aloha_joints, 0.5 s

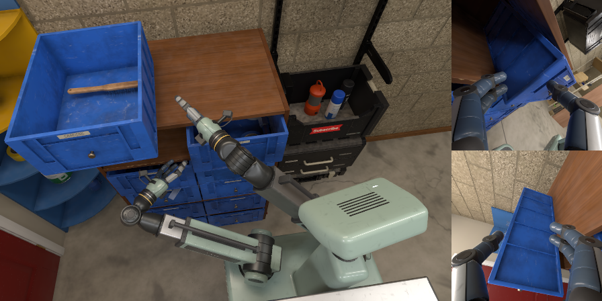R joints -69 136 179 133 56 10, 408 348 1374, 85 52 0, 18 -30 -94, 76, tips 0 -48 146, 12 46 147, -12 46 147. L joints 71 114 53 95 -112 66, 372 422 1116, 76 -65 -8, -45 -60 66, 65, tips 0 42 145, 12 -41 146, -12 -40 146. Torso joints 434. Camera -186 284 2017, 55 -4 -84, -13 -99 -4
[1.245, 1.991, 0.053, 1.652, -1.956, 1.144, 0.52, 0.000, 0.042, 0.145, 0.012, -0.041, 0.146, -0.012, -0.040, 0.146, -1.199, 2.372, 0.179, 2.329, 0.982, 0.172, 0.61, 0.000, -0.048, 0.146, 0.012, 0.046, 0.147, -0.012, 0.046, 0.147, 0.434]

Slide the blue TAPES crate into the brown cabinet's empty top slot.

[1.168, 2.035, 0.013, 1.635, -1.891, 1.159, 0.52, 0.000, 0.042, 0.146, 0.012, -0.041, 0.146, -0.012, -0.041, 0.146, -1.200, 2.372, 0.179, 2.329, 0.982, 0.172, 0.60, 0.000, -0.048, 0.146, 0.012, 0.046, 0.146, -0.012, 0.046, 0.147, 0.434]
